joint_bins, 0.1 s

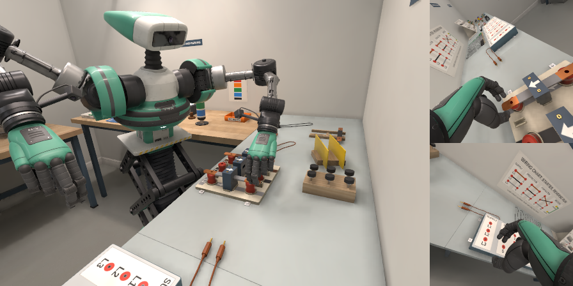R joints 24 131 -25 117 -50 31 173, 457 -411 993, 0 1 -100, 99 16 0, 40, tips 15 19 124, 24 74 125, 6 74 126, -10 41 66, -22 39 60. L joints 108 40 -108 96 108 -41 -20, 534 42 867, -1 1 -100, -37 93 1, 29, tips 15 -25 124, 24 -69 125, 6 -69 125, -10 -40 65, -22 -39 57. Torso joints 199. Base. Camera 921 -438 1216, -71 60 -36, 66 75 -6

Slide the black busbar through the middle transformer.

127 128 128 128 128 127 128 106 128 128 128 128 128 128 128 128 128 128 128 128 128 128 128 135 131 126 131 131 126 130 78 128 128 128 128 128 128 128 128 128 128 128 128 128 128 129 129 128 128 128
